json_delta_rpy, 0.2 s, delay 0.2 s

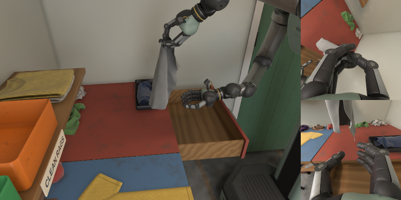R 567 -91 906, 98 4 -20, 5 -100 0, 30, tips 0 -25 145, 23 24 146, 0 23 146, -23 23 146. L 680 -37 1239, 68 -31 -66, 40 -60 69, 0, tips 0 2 142, 23 3 143, 0 -14 149, -23 2 143. Base. Camera 797 797 1511, -5 -84 -54, -100 8 -3

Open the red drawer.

{"right": {"position": {"x": 0.2, "y": 0.2, "z": -0.6}}}
